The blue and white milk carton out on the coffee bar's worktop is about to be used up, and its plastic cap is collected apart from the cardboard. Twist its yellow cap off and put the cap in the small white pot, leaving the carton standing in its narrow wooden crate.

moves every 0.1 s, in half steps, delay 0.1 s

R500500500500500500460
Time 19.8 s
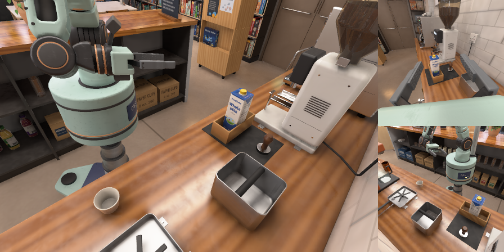C541 R491552375592509537539481410080e421472409

R504500504499500499460
R512502511496500499460
R529504524494500497500
R551508539496500499463
R573514553496500499500
R588518564496500499500
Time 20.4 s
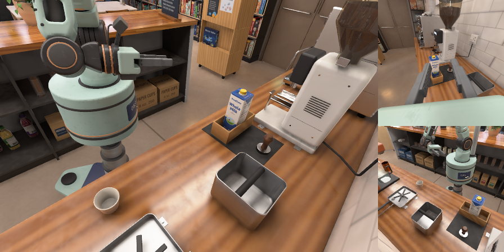C541 R495552378592509537538479410037e422472410

R595522571494500500500
R598524573492498506500
R598528573488498513500
R598532573484500523500
R597538572479500532500
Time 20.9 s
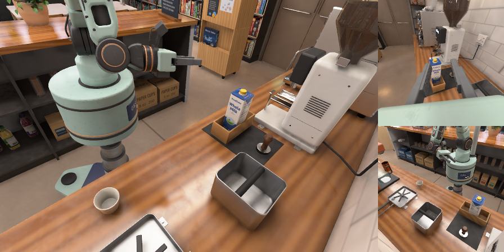C541 R516557392592513538540475412037e429471413

R597542569475498542500
R594548566470496554500
R591554564465496565500
R579550553464498567500
R564542539466498558500
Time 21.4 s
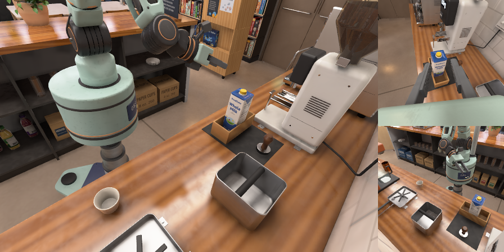C541 R536568407580549535551475418037e435469423

R551536527470498554500
R544534523473498551500
R544536523473498554500
R539538522471496555500
R538540518470496559500
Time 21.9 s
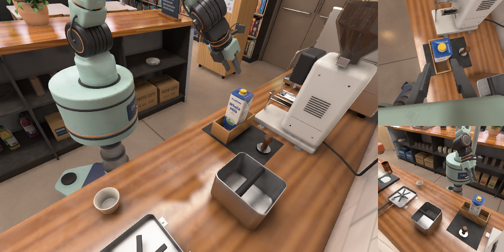C541 R548576415551583522563482424037e446472430

R536544514470496562500
R539552511469498564500
R536554505473498557500
R526544502482498538500
R517530502491498519500
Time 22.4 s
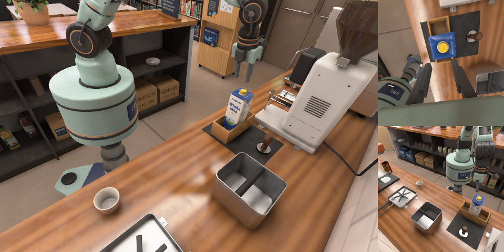C541 R557586417508600504570497429037e471484439

R509514502
R503504503
R501500501
hold
hold
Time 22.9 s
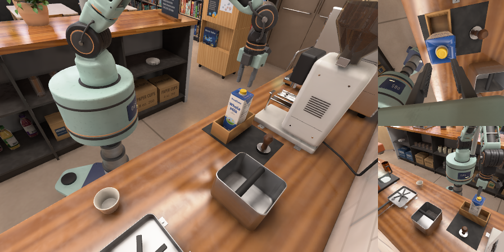C541 R560590418500600500571500429037e477489440

R500500497
R498498496
R500500497
R504508498
R509520502
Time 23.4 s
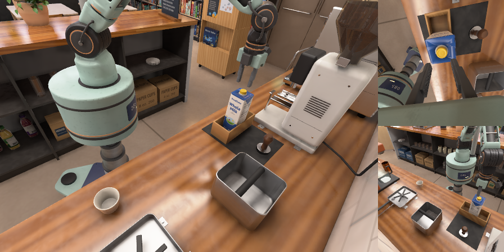C541 R560590418500600500571500429037e477489440

R512534505
R512542505499500501500
R509544505
R506536503
R501526501
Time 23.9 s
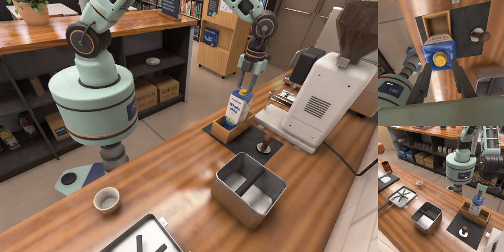C541 R562597418499600500571500429037e481493440

R501516501
hold
hold
hold
hold
